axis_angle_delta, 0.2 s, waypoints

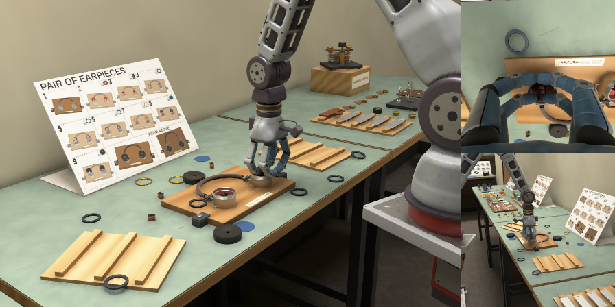R 367 -438 866, 0 0 -100, 95 33 0, 0, tips 18 -8 130, 18 5 130, -18 13 131, -18 -10 130. Camera 1047 502 1336, -49 -80 -34, -85 53 -2

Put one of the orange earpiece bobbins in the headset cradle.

position: 0.0 0.0 -0.2; thumb: 0.0 0.2 -0.1; index: 0.0 -0.3 -0.2; middle: 0.0 -0.3 -0.2; ring: 0.0 0.3 -0.2
